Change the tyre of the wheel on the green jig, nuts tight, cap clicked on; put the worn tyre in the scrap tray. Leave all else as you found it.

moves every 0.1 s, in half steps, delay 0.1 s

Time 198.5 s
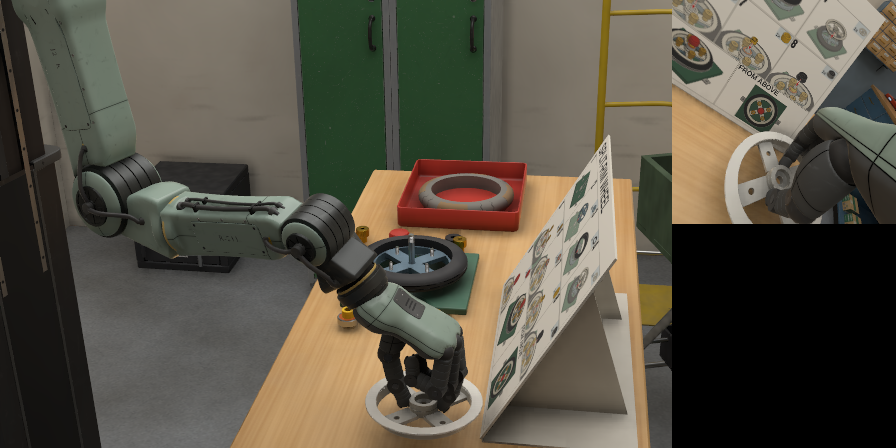C524 R521682537500600500596500472017t520530648i521579650m508552581r487548573e419632589

R503468602500498500500t502519495i503480494m500501497r500501497
R503472600t502522494i503478493r499501498
R503474600502498500500t503524493i504476492m500501498r499501498
R505476603r499502499
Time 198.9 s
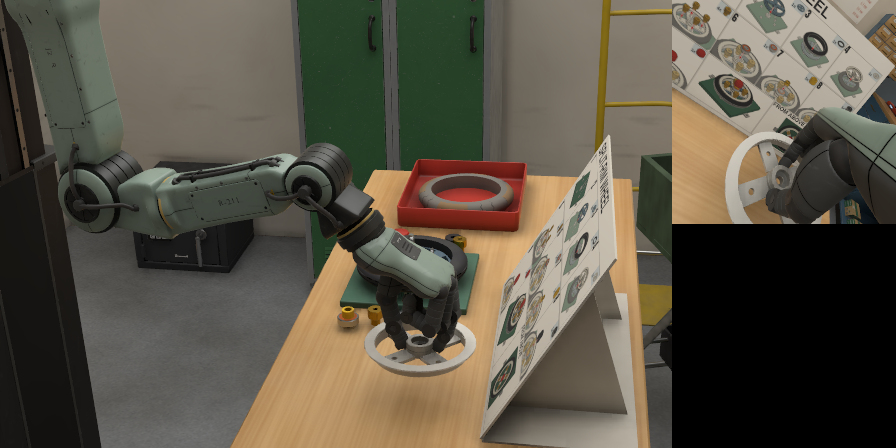C524 R521674559500600499596499473017t520530648i521579650m508553577r487550569e412633595

R504478605502498500500t502525493i504475492m500501499r500502499
R502480604
R502480604502498500500
R504482605
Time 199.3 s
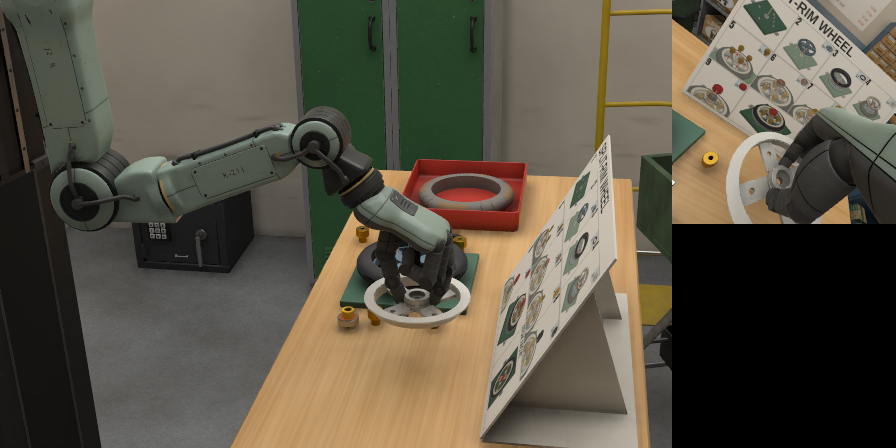C524 R522669582500600499597500474017t520531648i520578650m508554576r486552567e409633598

R504484605502498500500
R505484603
R504486605502498500500
R504490607
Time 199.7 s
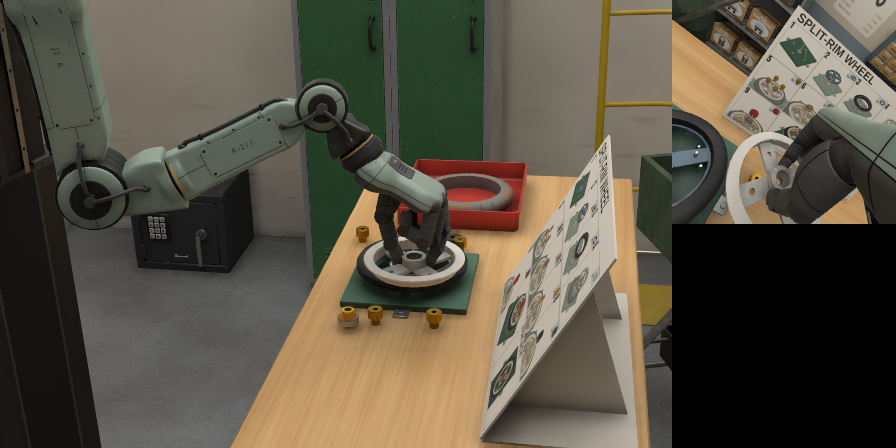C524 R522666605500600499597500475017t520531648i520578650m508554576r486552567e410633599

R504494607500496500500
R502498604
R502506594
R502520574502498500500
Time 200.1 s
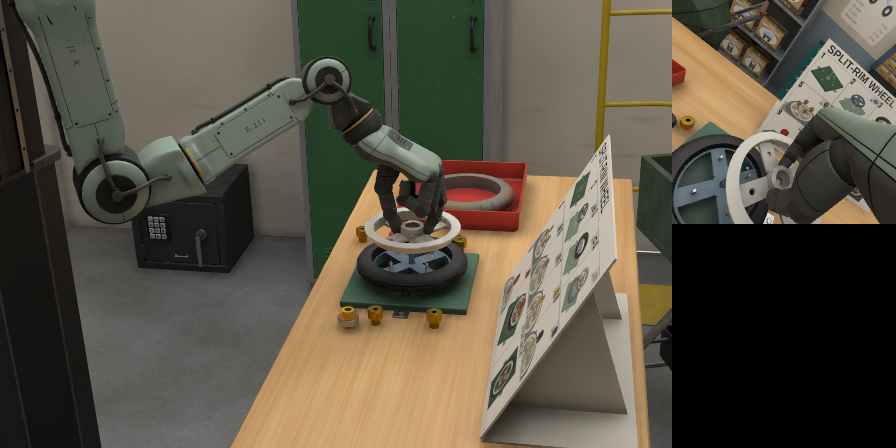C524 R523664628500600499597499477017t520531648i520578650m508554576r486552567e415633603

R502522545
R501512518
Rt503522494i503479493
R500498498t502515497i502486496
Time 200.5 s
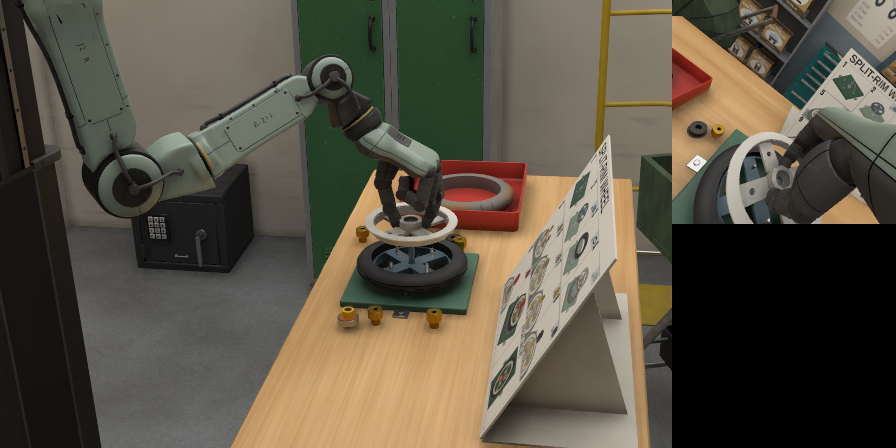C524 R523668640500600499597500478017t520531648i520578650m508554576r486552567e418632605

Rt502511498i501489498
hold
hold
R500502500502500500500i502488497
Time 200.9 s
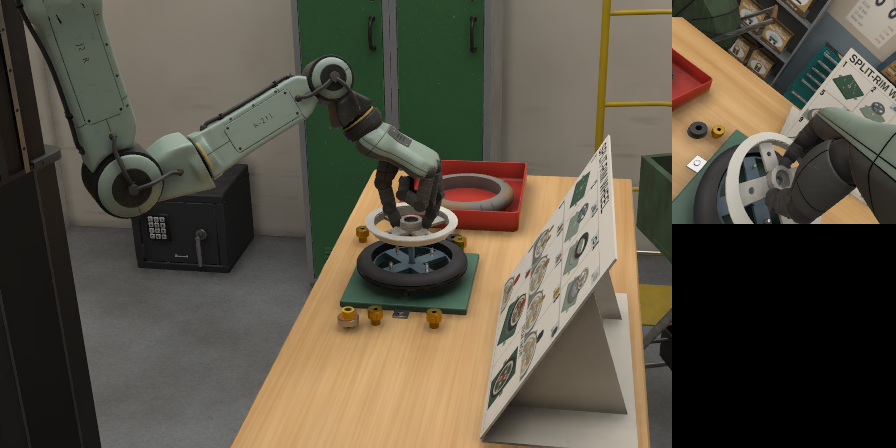C524 R523668640500600499597500478017t520530648i520579651m508554576r486552567e418632605

R500504500502502500500
R500510500
R502516500
R500522500
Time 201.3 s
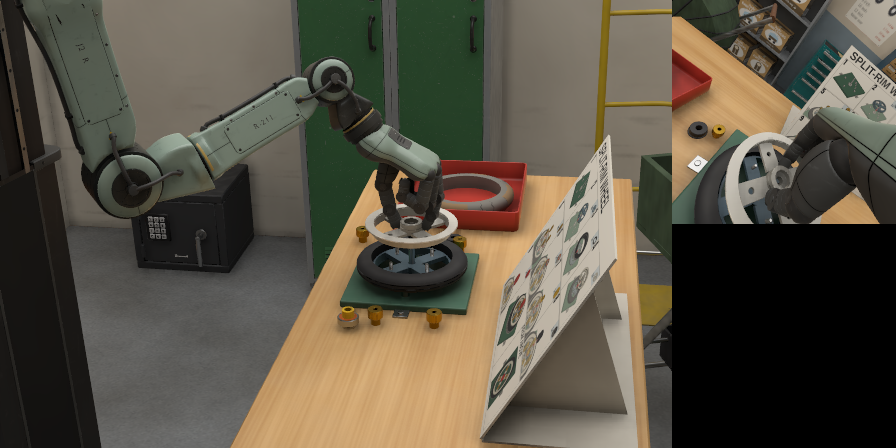C524 R523669640500600500597500477018t520530649i521579651m508554576r486552567e418632605

R498528500
R500534500
R500536500
R500522500
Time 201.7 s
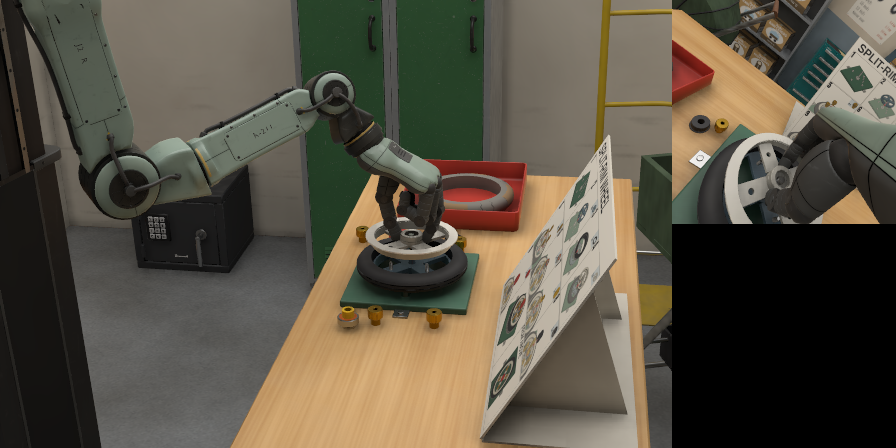C524 R524675640500600500597500477018t520530649i521579650m508554576r486552567e417632605

hold
hold
hold
R500514500
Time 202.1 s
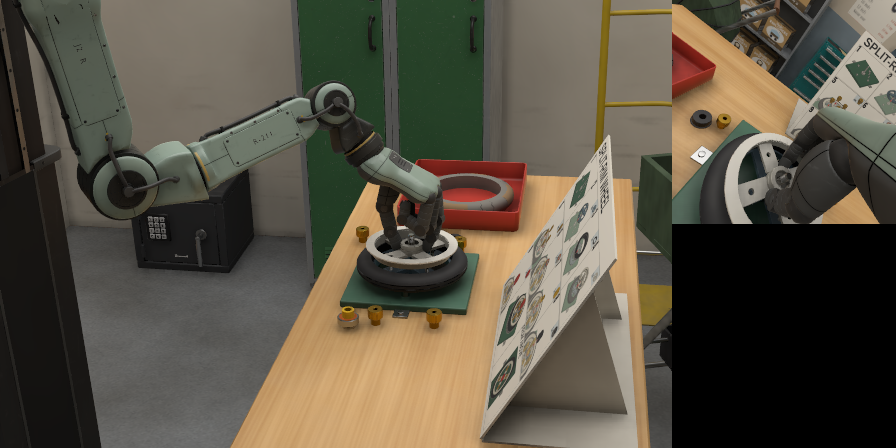C524 R524678640500600500597500477018t520530649i521579650m508554576r486552567e417632604

R500528500
R500528500
R500518500
hold
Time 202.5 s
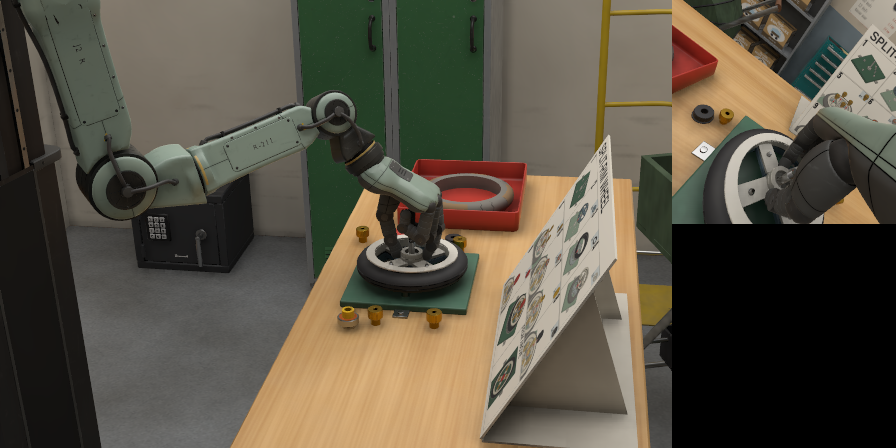C524 R524682640500600500597500477018t520530649i521578650m508554576r486552567e416632604

R498506500t501514497
Rt501516496i502486496
Rt501519495i502483495
Rt501515496i502486496
Rt501505499i501496499
Rt500499500i500501500
hold
Rt500499500i500501500
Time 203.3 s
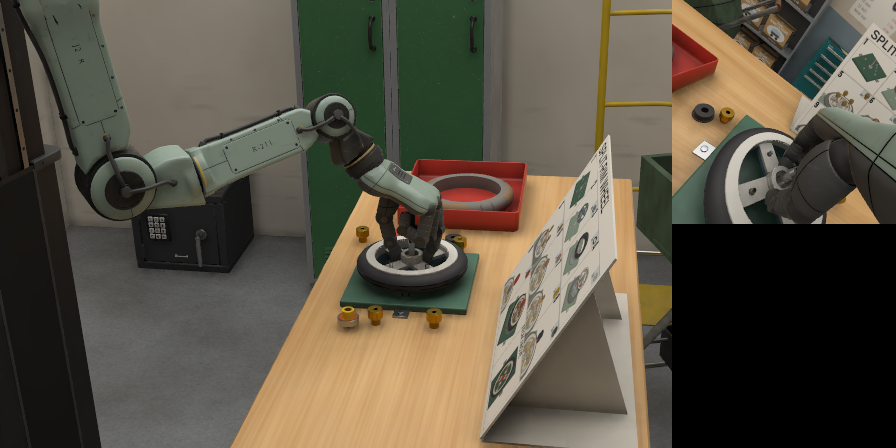C524 R524683640501600500597500477019t520529649i520579650m508554576r486552567e416633604

Rt500499500i500501500
Rt500497500i500503500
Rt500494500i499508500m500499504r500498503
Rt500494500i499509500m500498508r500497507
Rt500495500i499508499m500498509r500497508
R500496500t500499500i500501500m500498506r500498508
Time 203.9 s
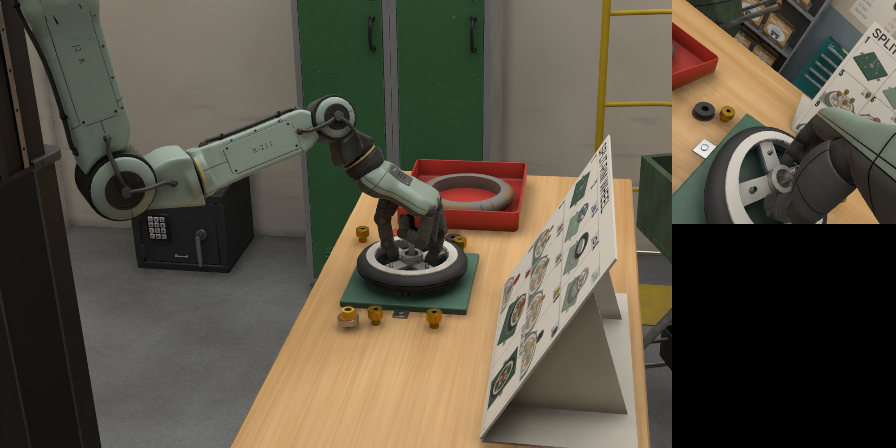C524 R523684640500600500597500477027t520523648i520587650m508553579r486550570e416633604

R500478500t500502500i500498500m500498507
R502456502t500504500m499499507r500500504
R507430505500498502500m499502505
R512416512500496502500m500502501
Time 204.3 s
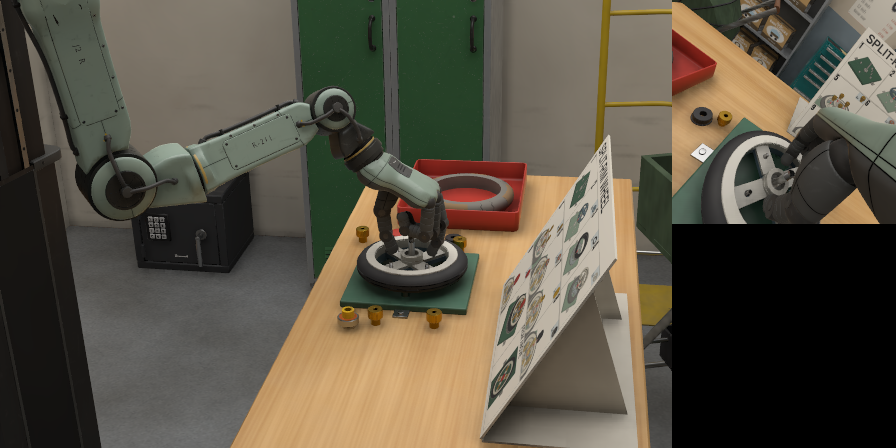C524 R524678640500600500597500477026t520523648i519587650m508550588r486548578e416632604

R527418528500494500500m500502500
R544432545500490500500
R560460560500488502500
R568492570500488502500
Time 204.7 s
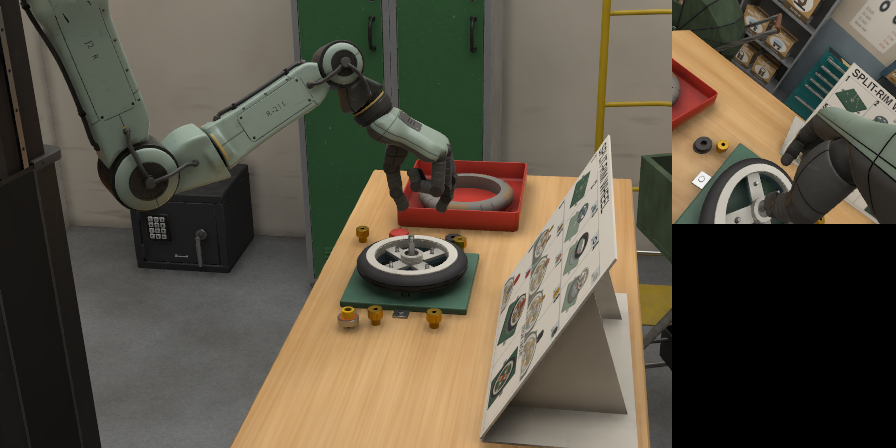C524 R529661646500600501598500482026t520525648i520587650m508552589r486548580e426631609

R564528567500488500500
R552554557500490498500
R534572537500492498500
R517578519500494498500
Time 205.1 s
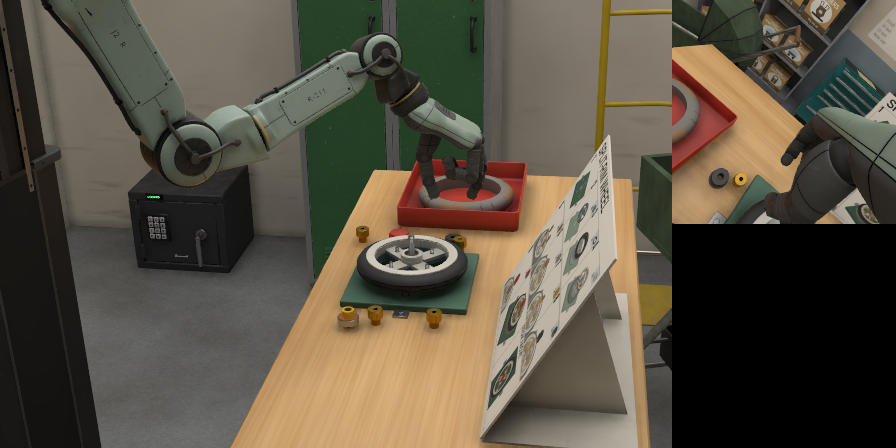C524 R543666660499600500600501490026t520525648i520587650m508552589r486548580e439626617

R505574507
R500560500
R498536498
hold
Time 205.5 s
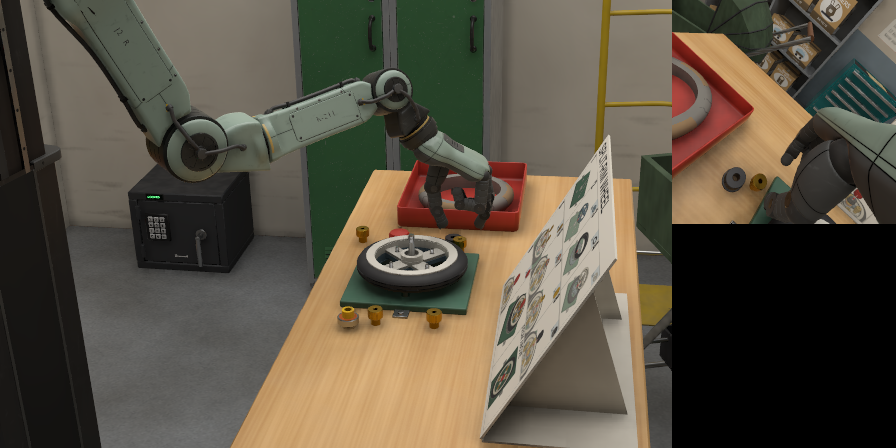C524 R545681663499600499600501493026t520525648i520587650m508552589r486548580e440625618

hold
hold
R500518512t499503500i500497500
R499534524t499504500i500495500
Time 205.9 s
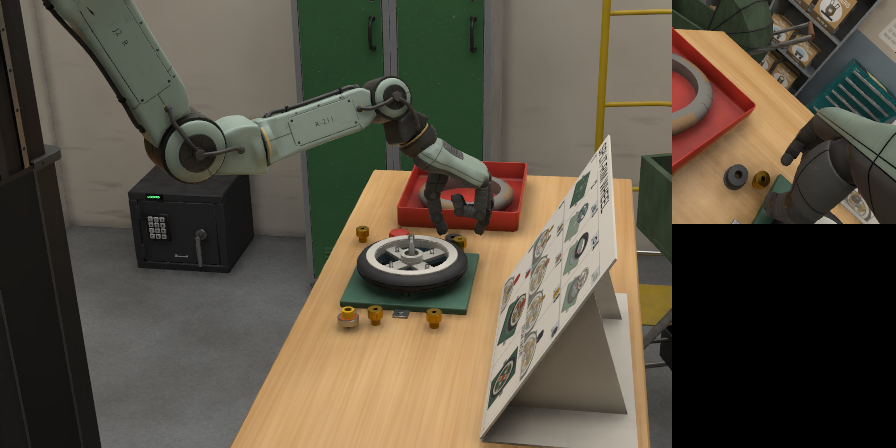C524 R545682662500600500600500493026t520525648i520587650m508552589r486548580e440625618

R500536520t500504500
R500526508
R500514502502500498500t501510498i501489498m500500498r500500498
Rt500501500i500499500m500500501r501500500
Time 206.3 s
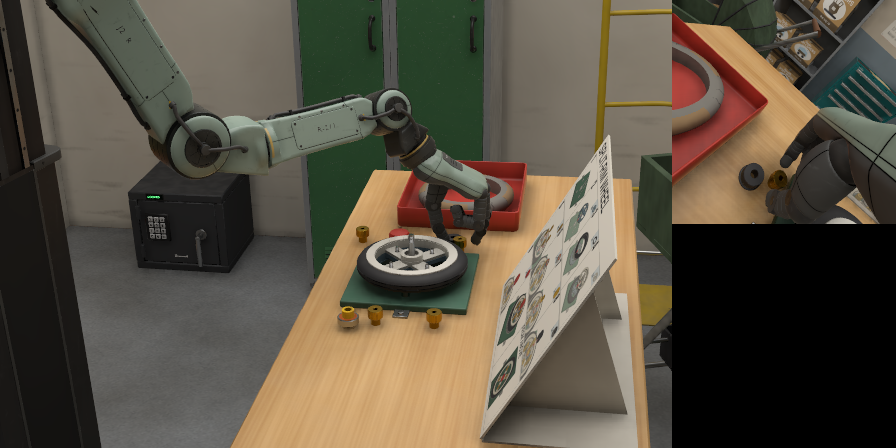C524 R545689666500600500600500493019t519529648i520583650m508552589r486548580e441624620

Rt500506499i501492499m500500499r500500499
Rt499496501i499505501m500500502r500500501
Rt500498501i500501501
Rt500501501i500499501m500500501
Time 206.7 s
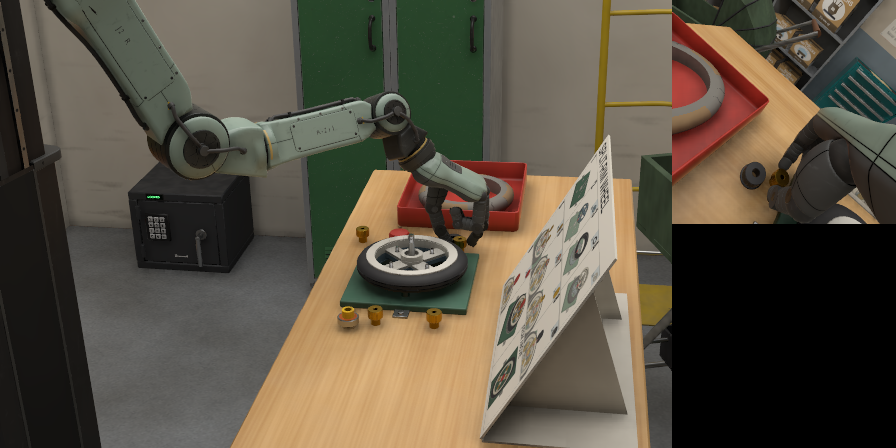C524 R545690666500600501600500493011t520534648i521577649m508552588r487548579e441624620

Rt500504500i500495500
Rt500505500i501493500
Rt500505500i501494500
Ri501494500
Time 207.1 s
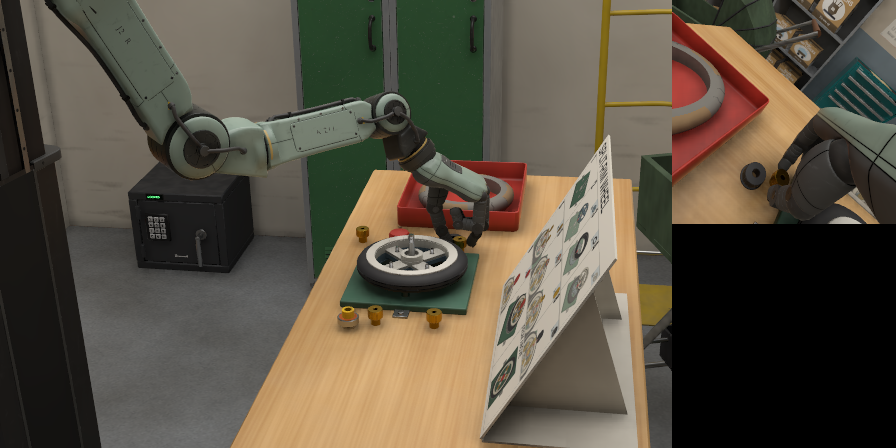C524 R545690666500600501600500493009t520536648i521576650m508552590r486548580e441624620

Rt500502499i500496499
Rt501508498i501491497m500500498r500500498
Rt501514496i502487495m500500496r500500496
Rt502516495i503486495
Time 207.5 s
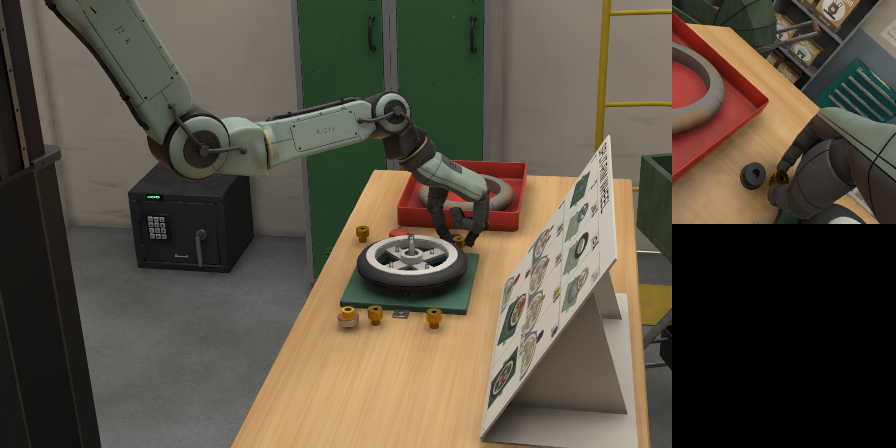C524 R545690666500600501600500493007t519536649i521573650m508552589r486548579e441624620

R500496500t502517495i503486495m500500496r500500496
R500478500m500500496r500500497
R500456498498500500500t502515496i501485495m500500496r500500497
R494434489i501485495m500500496r500501497
